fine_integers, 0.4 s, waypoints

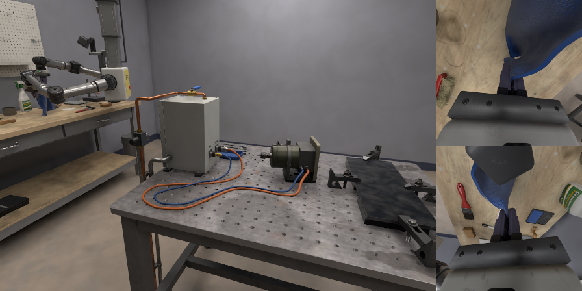R 568 49 260, 0 0 -100, 99 -10 0, 4. L 591 187 169, 4 -41 -91, -99 13 -10, 3. Base. Camera -427 2515 443, -18 -93 -31, -98 19 0
56820,4862,26039,-23311,-21044,50,435,59111,18690,16933,18603,-21613,5011,296,0,0,0

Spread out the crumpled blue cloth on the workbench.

58833,3518,25252,-25720,-18094,18,0,65604,19577,21028,17070,-24846,2432,0,-6,5,0
